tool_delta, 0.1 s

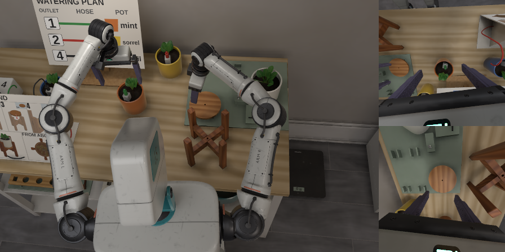R -63 1205 831, -12 98 14, -31 10 -95, 82. L -338 1102 818, 0 100 0, -100 0 1, 128. Base. Camera 1354, -7 87 49, 100 8 0

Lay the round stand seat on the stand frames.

R498496550494509487540 L500500500500500500500
